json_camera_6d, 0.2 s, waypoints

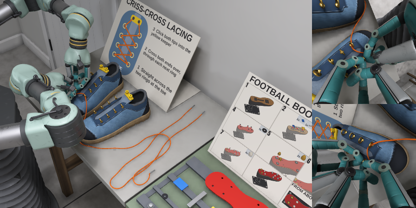R -300 -52 1362, 42 9 90, -59 79 19, 7, tips 0 24 111, 5 1 145, -5 0 144. L -290 -64 1370, -15 89 43, -69 22 -69, 13, tips 0 -28 101, 5 -5 145, -4 -6 145. Base. Camera 1000, 0 -72 -70
{"right": {"position": [-0.300, -0.052, 1.362], "rotation": [0.695, 0.611, -0.380, -0.587, 0.787, 0.191], "gripper": 0.007, "thumb": [0.000, 0.024, 0.111], "index": [0.005, 0.001, 0.145], "middle": [-0.005, 0.000, 0.144]}, "left": {"position": [-0.290, -0.064, 1.370], "rotation": [0.710, 0.399, -0.580, -0.688, 0.221, -0.691], "gripper": 0.013, "thumb": [0.000, -0.028, 0.101], "index": [0.005, -0.005, 0.145], "middle": [-0.004, -0.006, 0.145]}, "base": [0.000, 0.000, 0.000]}

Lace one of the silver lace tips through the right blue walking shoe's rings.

{"right": {"position": [-0.299, -0.054, 1.362], "rotation": [0.695, 0.611, -0.380, -0.585, 0.787, 0.196], "gripper": 0.018, "thumb": [0.000, 0.024, 0.111], "index": [-0.012, -0.004, 0.134], "middle": [0.015, 0.002, 0.133]}, "left": {"position": [-0.291, -0.063, 1.370], "rotation": [0.710, 0.400, -0.580, -0.688, 0.219, -0.692], "gripper": 0.022, "thumb": [0.000, -0.028, 0.101], "index": [-0.014, 0.000, 0.132], "middle": [0.015, -0.003, 0.132]}, "base": [0.000, 0.000, 0.000]}
